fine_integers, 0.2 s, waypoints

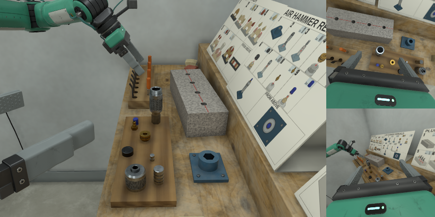R 470 -141 352, 58 81 -7, 81 -59 0, 110. L 546 381 227, 60 1 -80, 4 -100 2, 110. Base. Camera 587 -391 498, 4 88 -48, 100 -3 1
46980,-14130,35214,-17226,-8762,-16004,11000,54567,38064,22679,29694,771,9943,11000,0,0,0

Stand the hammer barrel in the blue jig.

46965,-14137,35214,-17215,-8762,-16014,11000,54276,39605,22441,30182,1608,9731,11000,-3,-8,-5
